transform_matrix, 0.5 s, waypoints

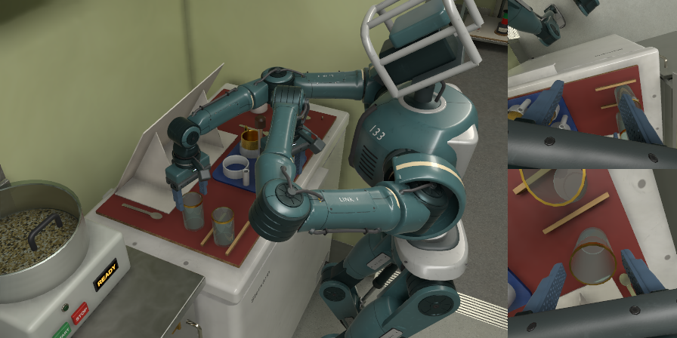R 560 26 112, 0 0 -100, 57 82 0, 72. L 318 66 244, 1 -3 -100, 75 66 -2, 72. Base. Camera 275 981 1007, 10 -77 -63, -99 -12 -1
right matrix: -0.821 0.571 -0.004 0.560 0.571 0.821 0.000 0.026 0.003 -0.002 -1.000 0.112; gripper: 0.072
left matrix: -0.665 0.747 0.009 0.318 0.746 0.664 -0.035 0.066 -0.032 -0.016 -0.999 0.244; gripper: 0.072
base: 0.000 0.000 0.000

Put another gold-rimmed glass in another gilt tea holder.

right matrix: -0.823 0.568 0.000 0.560 0.568 0.823 -0.003 0.027 -0.001 -0.002 -1.000 0.095
left matrix: -0.665 0.747 0.009 0.318 0.747 0.664 -0.035 0.065 -0.032 -0.017 -0.999 0.244
